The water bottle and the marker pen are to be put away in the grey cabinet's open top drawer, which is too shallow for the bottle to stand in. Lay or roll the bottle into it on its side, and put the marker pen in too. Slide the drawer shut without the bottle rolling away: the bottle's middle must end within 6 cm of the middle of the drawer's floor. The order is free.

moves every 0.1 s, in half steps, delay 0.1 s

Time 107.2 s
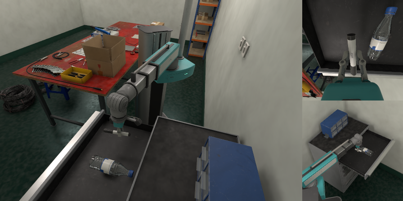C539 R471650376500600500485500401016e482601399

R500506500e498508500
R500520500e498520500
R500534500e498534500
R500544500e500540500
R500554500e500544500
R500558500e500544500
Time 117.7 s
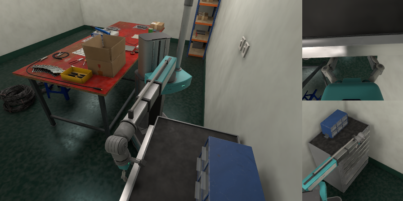C539 R485675339524597493472500404070e483628366

R490500502
R474500506
R452500514
R440500519
R440500519
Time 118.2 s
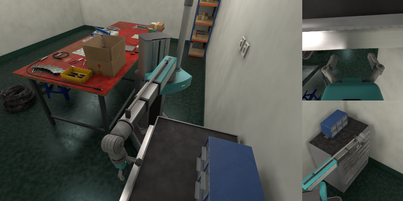C539 R480675340525597493472500404070e478628367

R444500516
R458500512
R472500508
R488500504500502500500
hold
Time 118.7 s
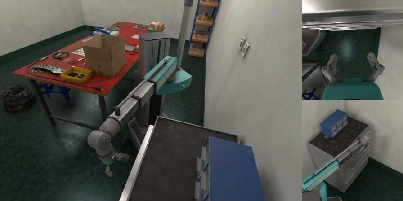C539 R467675344525597493472500404070e466628370

R500500500
hold
hold
hold
hold
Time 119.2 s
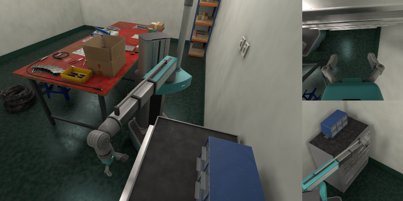C539 R466675344525597493471500404070e466628370

hold
hold
hold
hold
hold
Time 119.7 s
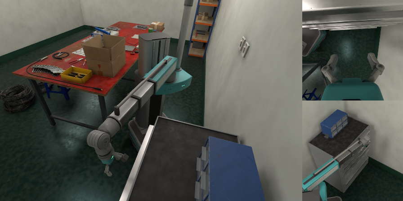C539 R466675344525597493471500404070e466628370

done
